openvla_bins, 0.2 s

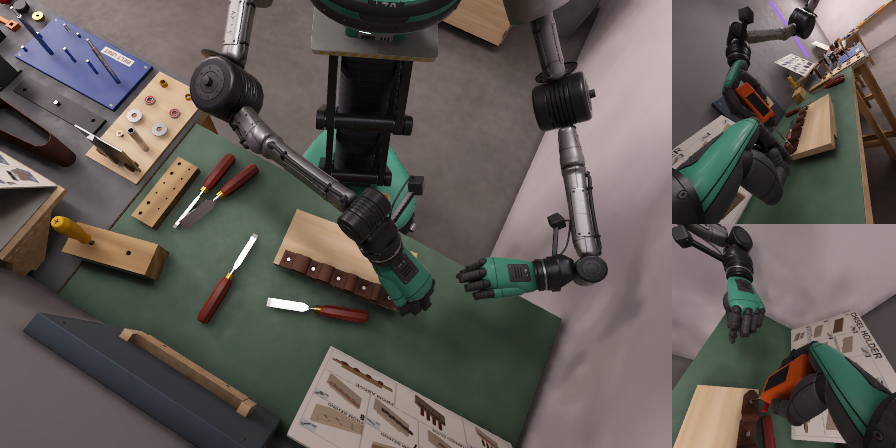R 128 110 730, 1 33 94, 72 66 -23, 36, tips 13 20 124, 22 71 125, 4 72 125, -13 69 122, -28 67 109. L 263 110 824, -53 29 80, 85 16 51, 0, tips 21 -44 81, 18 -48 124, 6 -44 74, -10 -40 66, -22 -39 60. Base. Camera 1732, 4 -33 -94

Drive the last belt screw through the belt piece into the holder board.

128 127 124 128 128 128 55 128 128 128 128 128 128 128 128 128 128 128 128 128 128 128 128 128 128 128 128 128 0 128 128 128 128 128 128 128 128 128 128 128 128 128 128 128 128 128 128
